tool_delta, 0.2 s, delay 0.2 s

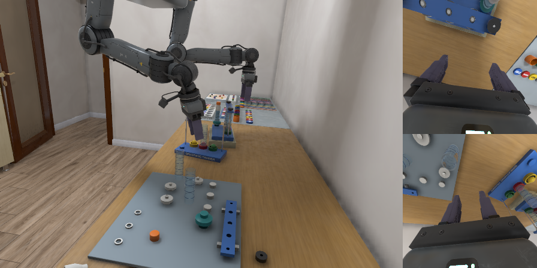R 0 266 813, 23 97 11, -34 -3 94, 42. L 243 206 1286, 0 100 0, -2 0 100, 94. Base. Camera 428, 2 31 95, 100 -6 0

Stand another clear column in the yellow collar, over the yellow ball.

R538409492504516514500 L500500500 B500500500
